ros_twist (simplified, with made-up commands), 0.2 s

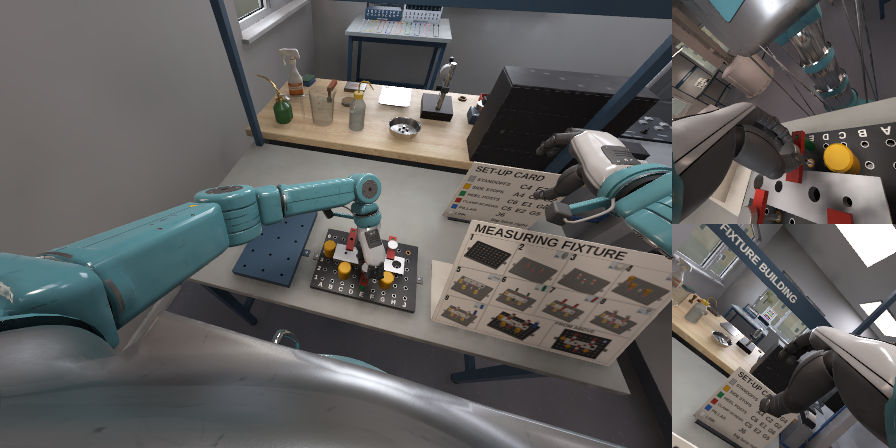R 502 -269 384, 56 0 -83, 83 0 56, 65, tips 15 6 125, 24 87 125, 7 87 126. L 381 4 96, 0 0 -100, 81 58 0, 18, tips 24 -30 124, 24 -64 125, 5 -63 124. Base. Head 14 53. Camera 97 18 660, 58 15 -80, 25 -97 0

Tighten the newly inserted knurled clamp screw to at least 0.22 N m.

right_twist: {linear: {x: 0.000, y: 0.000, z: 0.000}, angular: {x: 0.00, y: 0.00, z: 0.00}}
right_gripper: {position: 0.066}
right_thumb: {thumb_x: 0.000, thumb_y: 0.000, thumb_z: 0.000}
right_index: {index_x: 0.000, index_y: 0.000, index_z: 0.000}
right_middle: {middle_x: 0.000, middle_y: 0.000, middle_z: 0.000}
left_twist: {linear: {x: 0.003, y: 0.003, z: 0.001}, angular: {x: -0.01, y: 0.00, z: 0.07}}
left_gripper: {position: 0.003}
left_thumb: {thumb_x: 0.021, thumb_y: 0.113, thumb_z: 0.060}
left_index: {index_x: 0.008, index_y: -0.064, index_z: 0.029}
left_middle: {middle_x: -0.002, middle_y: -0.049, middle_z: 0.027}
cmd_vel: {linear: {x: 0.000, y: 0.000}, angular: {z: 0.00}}
head: {pan: 0.00, tilt: 0.00}
